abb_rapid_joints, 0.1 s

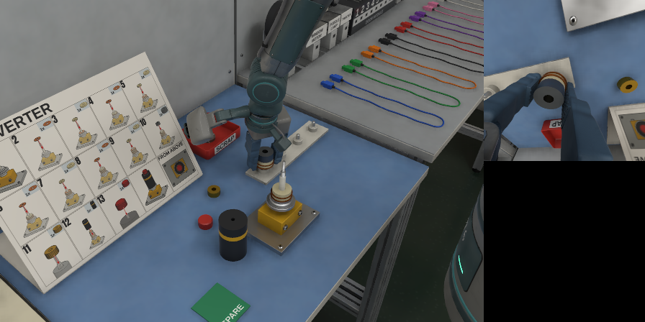R joints 16 60 97 -29 14 61, 599 -190 34, 14 -16 -98, 75 66 0, 40. Torso joints 337. Base. Camera 334 632 748, 26 -73 -64, -94 -34 1
MoveAbsJ [15.8,60.2,97.3,-29.2,13.6,61.2], vmax, fine, tool0;
g_MoveTo 40.3;
Set_torso [336.6];
Set_base [0.0,0.0,0.0];

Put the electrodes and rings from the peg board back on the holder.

MoveAbsJ [15.7,59.6,97.6,-28.6,14.2,60.5], vmax, fine, tool0;
g_MoveTo 33.0;
Set_base [0.2,-0.1,0.0];
